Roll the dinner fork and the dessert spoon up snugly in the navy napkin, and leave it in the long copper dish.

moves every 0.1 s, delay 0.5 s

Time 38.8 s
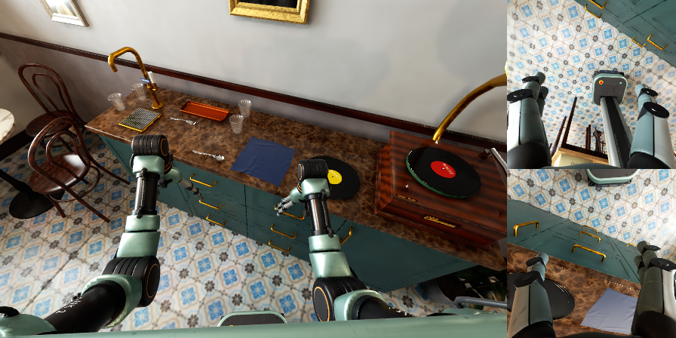C551 R544674340500600500400500496126t500425646i512574647m488574647e549627261 L434656345500600500600500504126t500575645i512426647m488426647e438622269

R500499499 L500499499
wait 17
R500498500501499500500t500501500i500499500m500499500 L499498499501501500500t500499500i500501500m500501500
R500493505504496503500t500509500i500491500m500491500 L492495500505506501500t500491500i500509500m500509500
R499487510507492505500t500512500i500488500m500488500 L483491501509511501500t500488500i500512500m500512500
R498482514508488506500t500511499i500489499m500489499 L478489501510514501500t500489500i500511500m500511500
R497480516508487505500t500508499i500490499m500490499 L475488502508515501500t500492500i500511500m500511500
R497478519505486503500t500506500i500489500m500489500 L474488503505516501500t500493500i500511500m500511500
R497477521503485500500t500506500i500488500m500488500 L472487505503517501500t500494500i500511500m500511500
R496476522501485499500t500506500i500488499m500488499 L472487505502517501500t500494500i500511500m500511500
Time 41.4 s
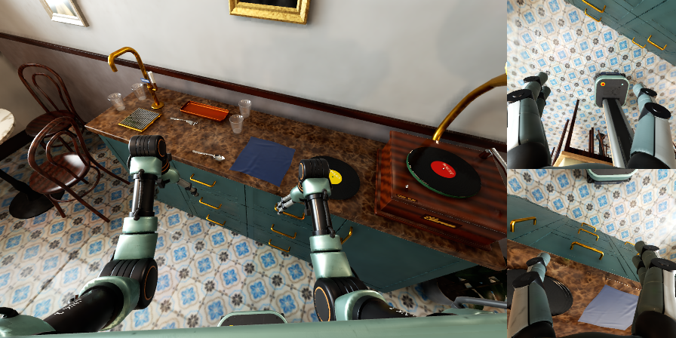C551 R544673341497600503400498492120t500431646i512568647m488568647e549627260 L432655346499600505600501499121t500570646i512432647m488432647e436623268

R496476522499485498500t500507500i500488495m500488495 L472486505501518501500t500494500i500511496m500511496
R496475522499485497500t500508500i500487489m500487489 L472486504500518502500t500493500i500511492m500511492
R496475522499484497500t500509500i500487486m500487486 L471486504500518502500t500492499i500513485m500513485
R496476521499485497500t500509496i500489489m500489489 L472486503500517501500t500491496i500512487m500512487
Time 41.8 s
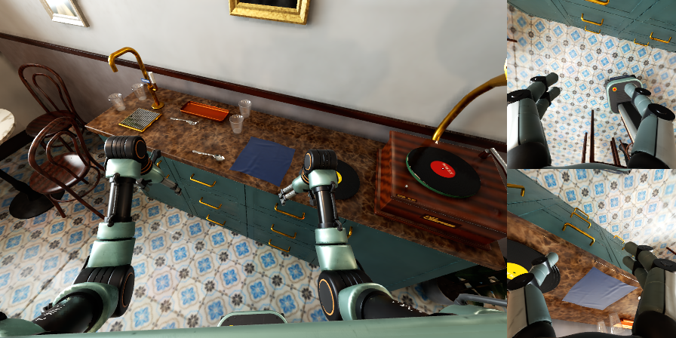C551 R542664350490599511404493472095t500442646i512554647m488554647e552627265 L421650348500599515597503476095t500558646i512446647m488446647e425623265

R496475521499485497500t500509492i500490494m500490494 L472486504500517501500t500491493i500511492m500511492
R496475522499484497500t500509488i500492498m500492498 L472485504500518502500t500491490i500509497m500509497
R496476522498485498500t500512488 L473486504500517502500t500487487i500506499m500506499
R497475522499485498500t500510492 L472486504500517502500t500489490
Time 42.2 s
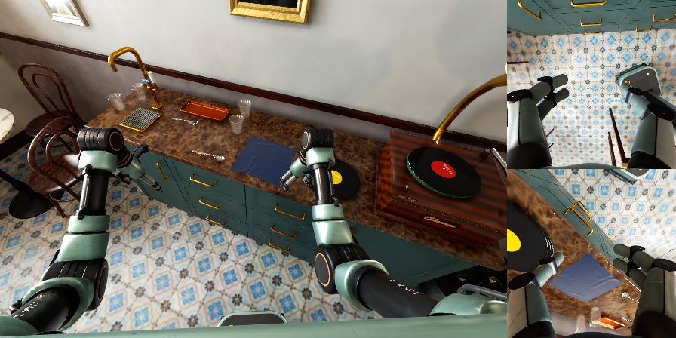C551 R541654359491599508413496451069t500450646i512536639m488536639e551621276 L409645350502599515587505452072t500551646i512461641m488461641e413617266

R497475521499485497500t500508496 L472486505500518502500t500492494
R497476521499485497500t500506498 L473486504500518501500t500495498i500501500m500501500
R496475521499485497500t500499502 L473485503500517501500t500495500
R497478519499486498500t500503500 L474486503500517502500
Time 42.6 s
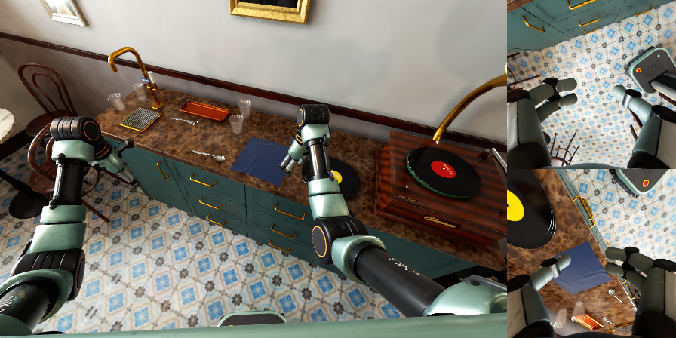C551 R539645368494600504426499432044t500463636i512525631m488525631e549612288 L397640352504599514572507431046t500538637i512475631m488475631e404611269

R498480517500488498500 L476487503500516502500
R500488509500493499500 L486492501500510501500
R501495501
hold
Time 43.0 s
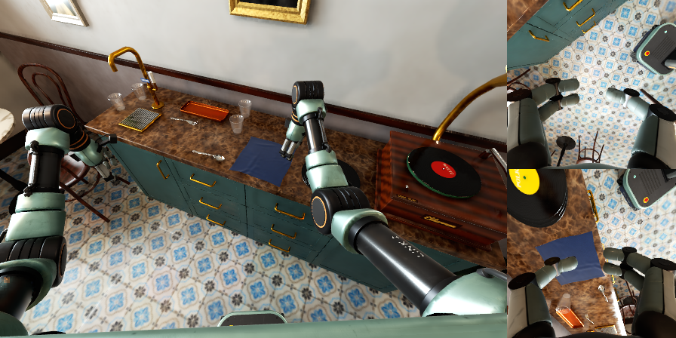C551 R537635378498600501443499418032t500473629i512523630m488523630e548599300 L385634354506599512552508415033t500527629i512477630m488477630e398603272

R502499498
hold
hold
hold
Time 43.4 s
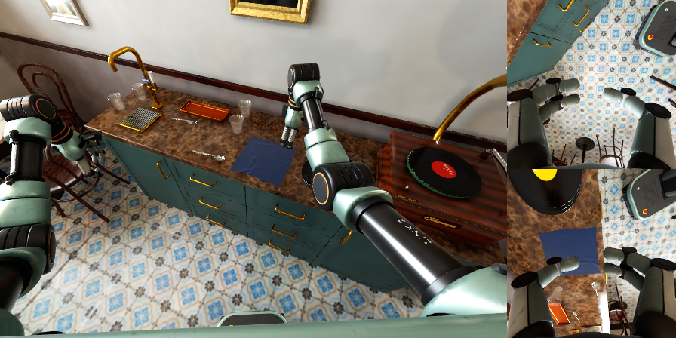C551 R536628384500600499455499411030t500475630i512523630m488523630e548587307 L377631355507599511535508407030t500524629i512477630m488477630e395597276

R501499498 L501498499
R502498497 L502497499
hold
L502498498
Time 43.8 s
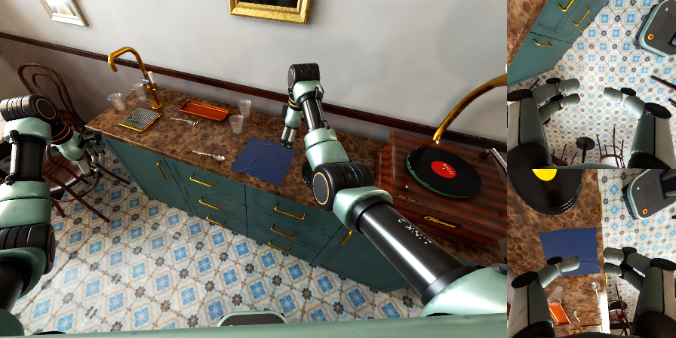C551 R536628384500600500455500411030t500475630i512523630m488523630e548587307 L377631355507599511535508407030t500524629i512477630m488477630e395597276

hold
hold
R501501498 L501500499
R501505498e500504501 L501505499e502506503
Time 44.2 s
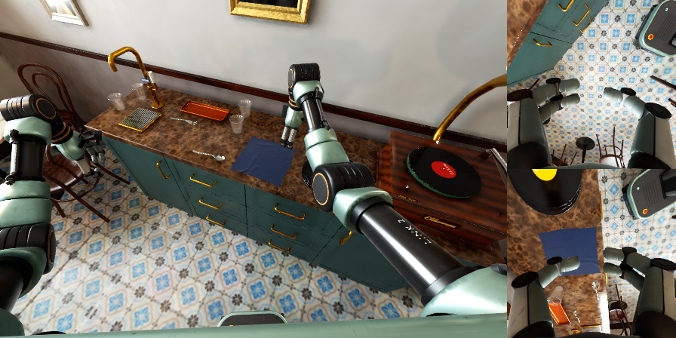C551 R536628384500600500455500411030t500476630i512523630m488523630e548587307 L377630355507599511535508407030t500524629i512477630m488477630e395597276

R501513498e500511502 L502512498e502514503
R502519499500499500500e500517502 L502519498e502520503
R501524499e501520501 L501524499e503523502
R501527499e501522501 L501527499e503524502
R501526498e500522501 L501526498e503524502
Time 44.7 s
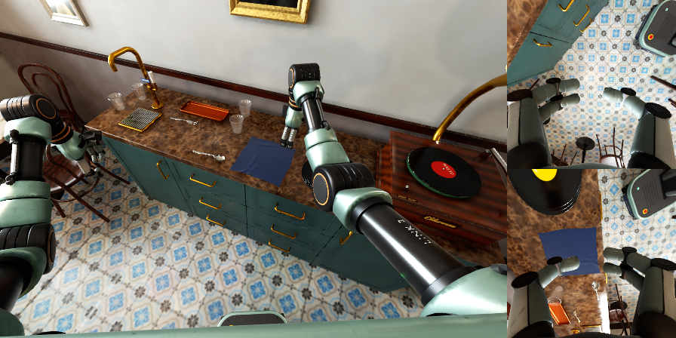C551 R536628384500600500455500411030t500476630i512523630m488523630e548589306 L377631355507599511535508407030t500524629i512477630m488477630e395598276

R502521498e501520501 L501521498e502522503
R502521498e501520501 L501520498e502521503
R501521498e500519501 L501520498e502521503
R501521498e500519501 L501521498e502522503
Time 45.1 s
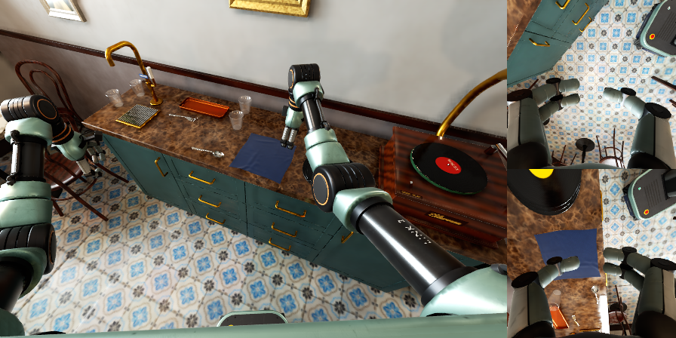C551 R536629384500600500456500410030t500476630i512523630m488523630e548588307 L377631355507599511535508407030t500524629i512477630m488477630e395598276

R501520499e500519502 L501520499e502521503
R501520499e501519502 L501520499e502521503
R501518498e500519502 L502517499e502521504
R501512498e500515502 L502511499e502517504
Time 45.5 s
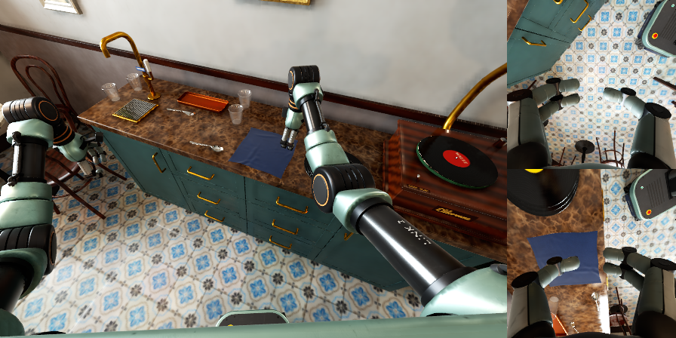C551 R536630384500600500456500410030t500476630i512523630m488523630e548589306 L377632355507599511535508407030t500524629i512477630m488477630e395599276

hold
hold
L501498498
hold
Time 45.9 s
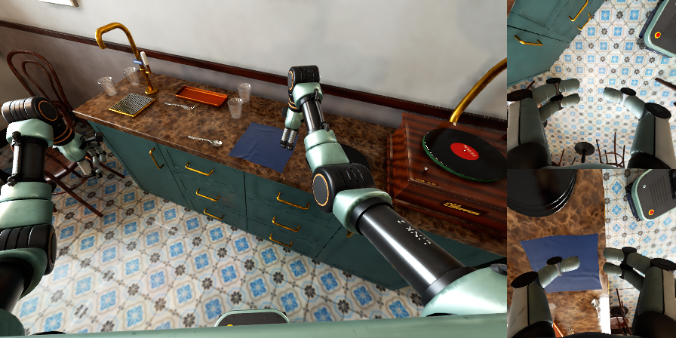C551 R536630384500600500456500410030t500476630i512523630m488523630e548588306 L377632355507599511535508407030t500524629i512477630m488477630e395598276

hold
hold
B503504501
B509512502
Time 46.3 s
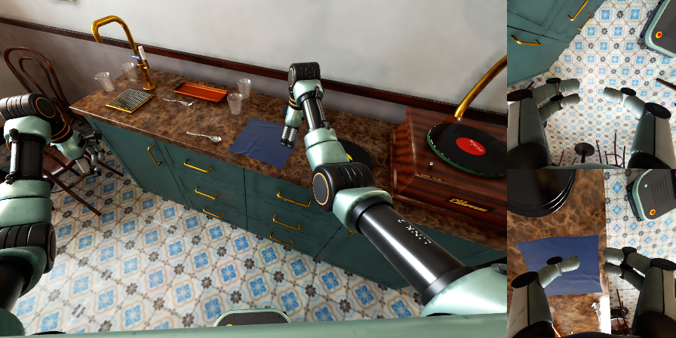C551 R536627384500600500456500410030t500476630i512523630m488523630e548587307 L377630355507599511535508407030t500524629i512477630m488477630e395597276

B516521503
B523529504
R496501502 B528535506
B533542507
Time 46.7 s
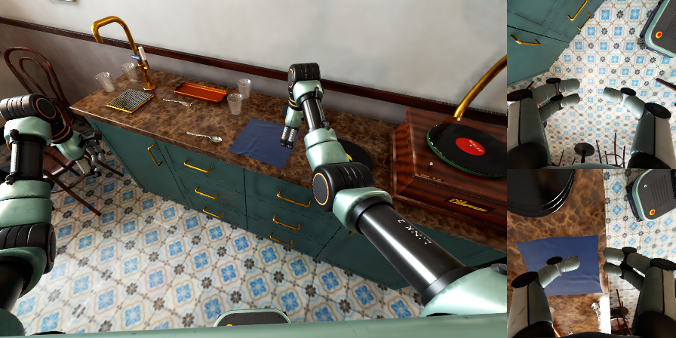C551 R536628384500600500456500410030t500476630i512523630m488523630e547587307 L377630355506599511535508407030t500524629i512477630m488477630e394597276

B536547508
B540552508
B542553509
B543554509
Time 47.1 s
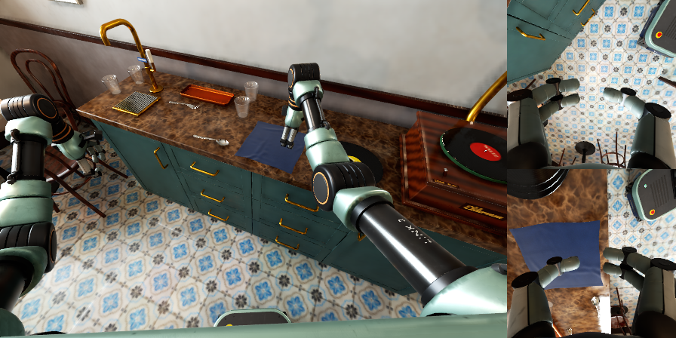C551 R535628384500600500456500410030t500476630i512523630m488523630e549587306 L376630356506599511535508407030t500524629i512477630m488477630e396597276

B542554509
B540553509
B539550508
B535545507
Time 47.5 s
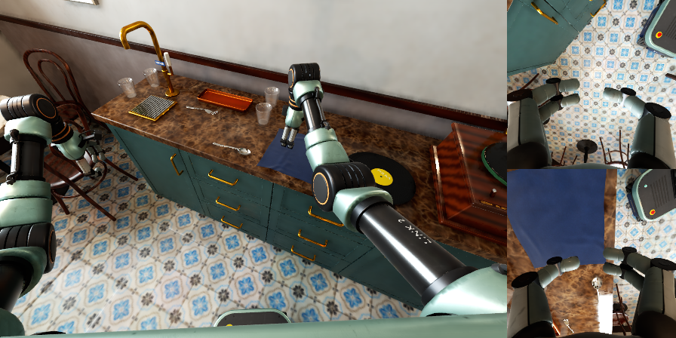C551 R536628384500600500456500410030t500476630i512523630m488523630e550587305 L377630356506599511535508407030t500524629i512477630m488477630e398597275

B531540507
B526534506
B521526504
B514517503
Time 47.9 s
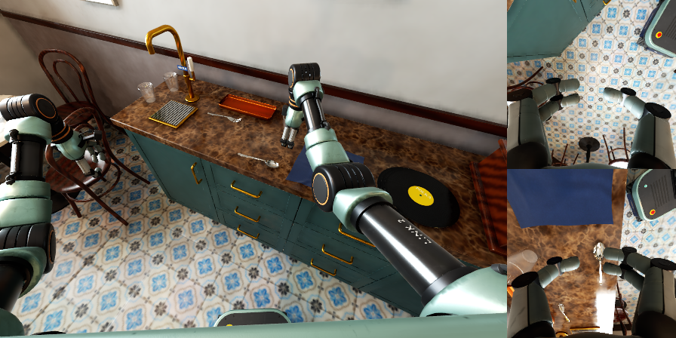C551 R536628384500600500456500410030t500476630i512523630m488523630e551587304 L377630355507599511535508407030t500524629i512477630m488477630e398597274

B507508502
hold
hold
hold
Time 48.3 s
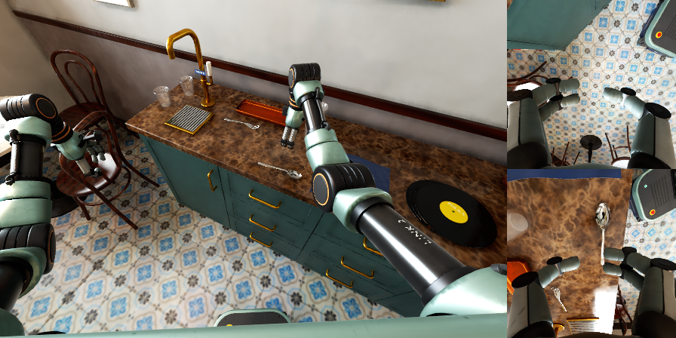C551 R536628383500600500456500410030t500476630i512523630m488523630e550588305 L377630355507599511535508407030t500524629i512477630m488477630e398597274

hold
hold
hold
hold
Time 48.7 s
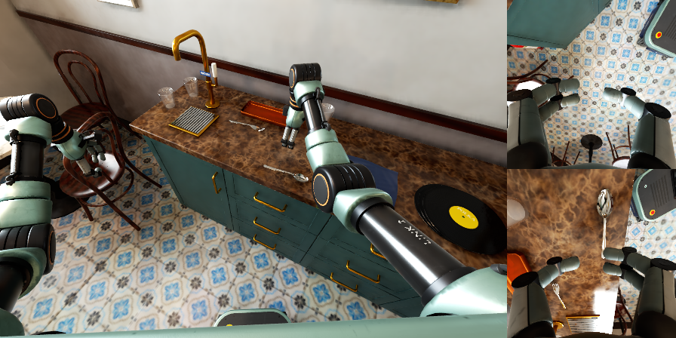C551 R536628383500600500456500410030t500476630i512523630m488523630e548588306 L377630355507599511535508407030t500524629i512477630m488477630e395597275

hold
hold
hold
R501514492
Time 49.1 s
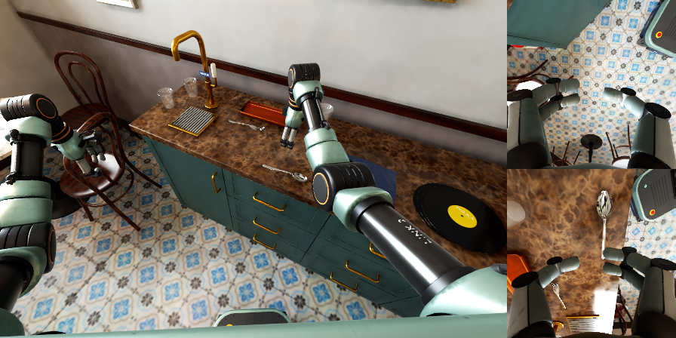C551 R536628384500600500456500410030t500476630i512523630m488523630e548587307 L377630355507599511535508407030t500524629i512477630m488477630e395597276

R501529486
R501540481
R501541480501501500500
R501537481
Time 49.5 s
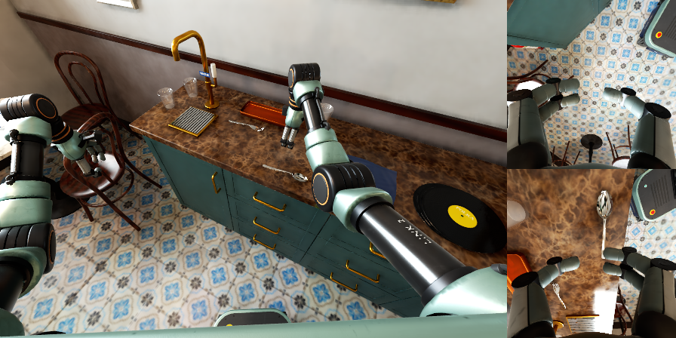C551 R536628384500600500456500410030t500476630i512523630m488523630e547588307 L377630355507599511535508407030t500524629i512477630m488477630e395597276

R501530485
R501517491
hold
hold
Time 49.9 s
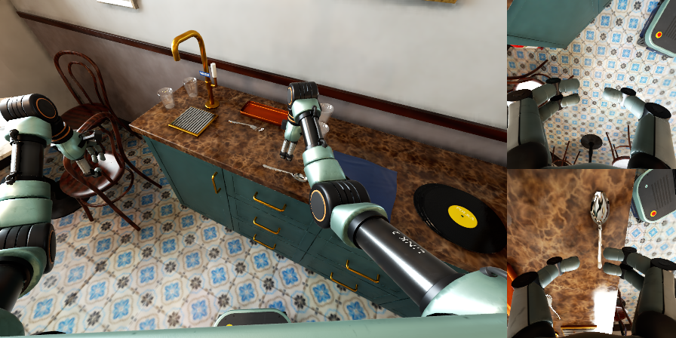C551 R536641378500600500456500410030t500476630i512523630m488523630e547596302 L377630355507599511535508407030t500524629i512477630m488477630e395597276

hold
hold
R500512499
R499525499500499500500
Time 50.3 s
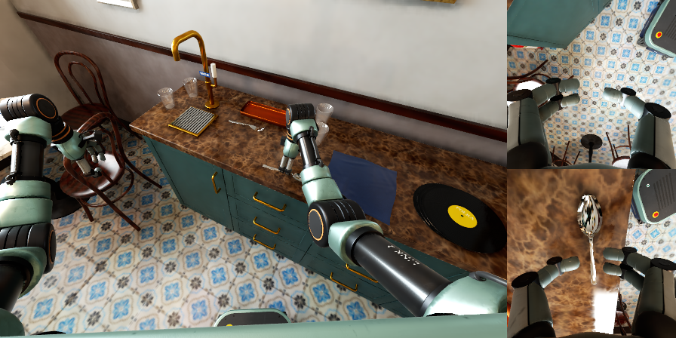C551 R536652374500600500455500411030t500476630i512523630m488523630e547604295 L377630355507599511535508407030t500524629i512477630m488477630e395597276

R500530498
R501524499500499501500
R501517498
R501512498
R501506498
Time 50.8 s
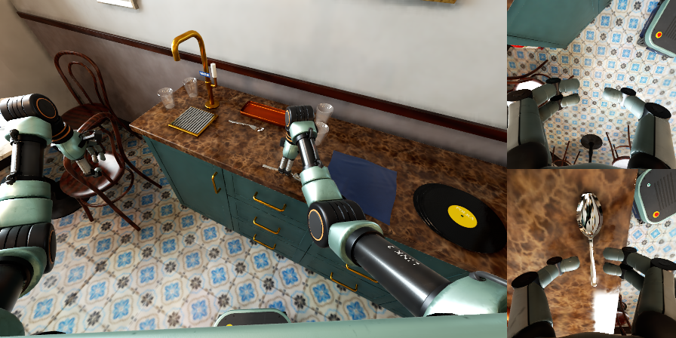C551 R536655374500600500455500411030t500476630i512523630m488523630e547605295 L377630356507599511535508407030t500524629i512477630m488477630e395597276

hold
hold
hold
R501499499t500503501i500497501m500497501
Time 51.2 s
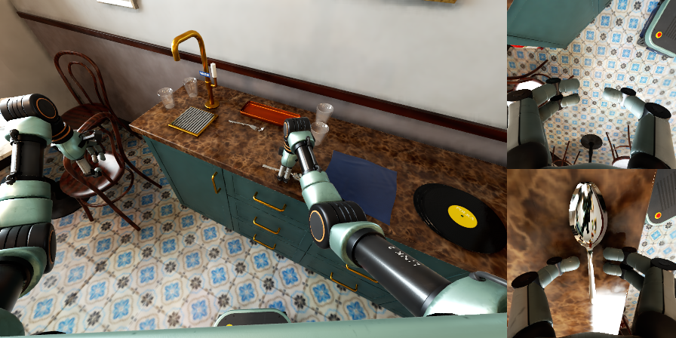C551 R535665373500600500456499410030t500476630i512523630m488523630e548605294 L377630355507599511535508407030t500524629i512477630m488477630e395597276

R501496499t500504501i500496501m500496501
R501493499t500504500i500495500m500495500
R501491498t500504500i500495500m500495500
R501493498i500495500m500495500
Rt500503500i500495500m500495500
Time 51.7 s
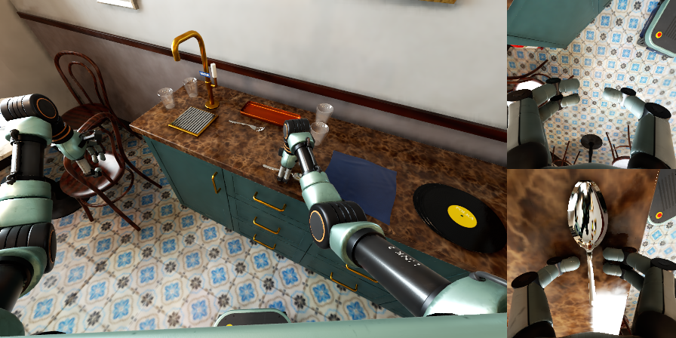C551 R536665374500600500456500410029t500476629i512522630m488522630e548605295 L377630356507599511535508407030t500524629i512477630m488477630e395597277

Rt500503500i500495500m500495500
Rt500504500i500495500m500495500
Rt500504500i500495500m500495500
Rt500504500i500495500m500495500
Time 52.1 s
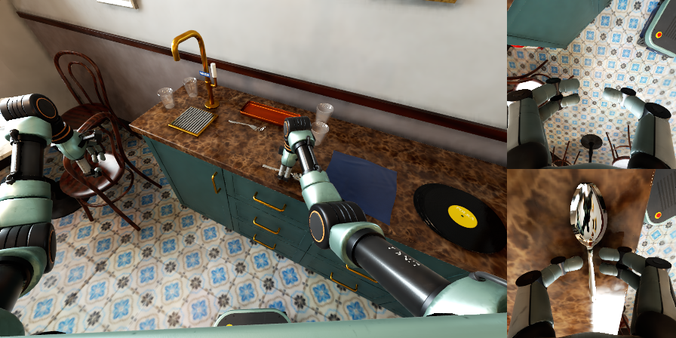C551 R536663373500600500456500410018t500481630i512516631m488516631e548605294 L377630355507599511535508407030t500524629i512477630m488477630e395597276

Rt500504500i500495500m500495500
Rt500505500i500495500m500495500
Rt500501498i500499499m500499499
Rt500503496i500497497m500497497
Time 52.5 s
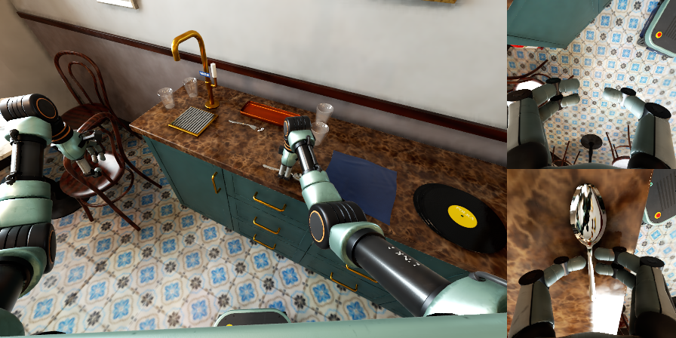C551 R535663374500600500456500410010t500484630i512511631m488511631e548605294 L377630355507599511535508407030t500524629i512477630m488477630e395597276

Rt500506495i500495496m500495496
Rt500507496
Rt500506498m500496498
R501496498t500502500i500497499m500497499
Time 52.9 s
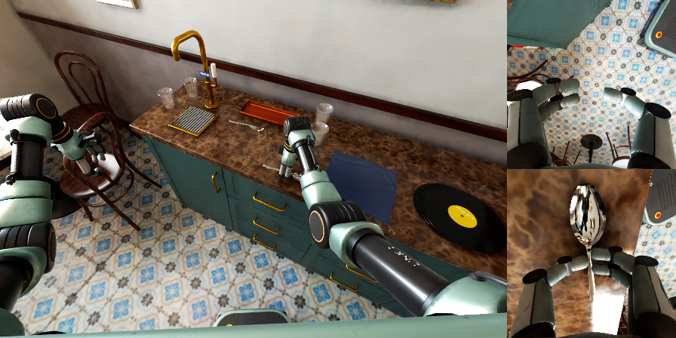C551 R536662374500600500456500410002t500488631i512507632m488507631e548605294 L377630355507599511535508407030t500524629i512477630m488477630e395597276

R501491498t500501500i500498499m500498499
R501484499
R501478499
R501467499500501500500t500503499i500498499m500498499
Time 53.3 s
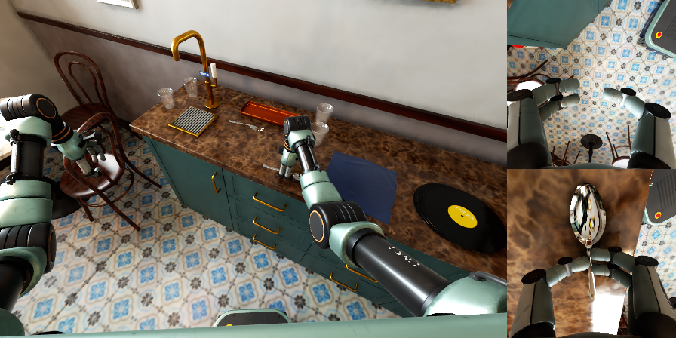C551 R536662374500600500456500410000t500489628i512507630m488507630e548605294 L377630355507599511535508407030t500524629i512477630m488477630e395597276

R502460499500503500500
R503464501501509501500m500497499
R505475501502515502500i500497499
R506485501502518502500
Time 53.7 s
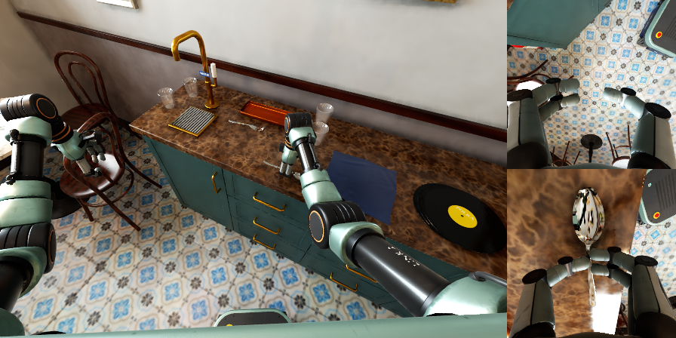C551 R536658373500600500456500410000t500489629i512506630m488506630e547605294 L377630355507599511535508407030t500524629i512477630m488477630e395597276

R506491501502518502500
R506494501502519502500
R506496501502519502500
R506497501502518502500
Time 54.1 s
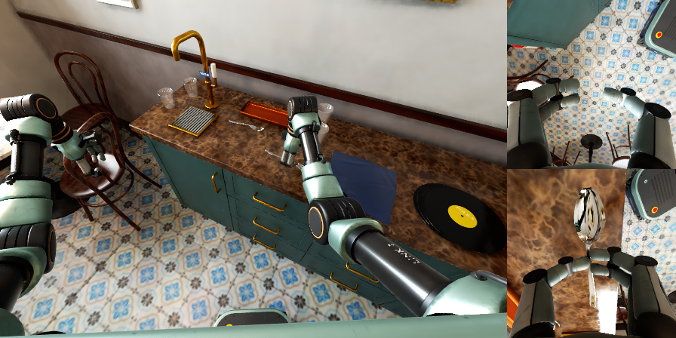C551 R536644374499600501448500415000t500489629i512506630m488506630e547604296 L377630355507599511535508407030t500524629i512477630m488477630e395597276

R506497501502519502500
R506497501502519502500
R506497502502518503500
R505497502502518503500
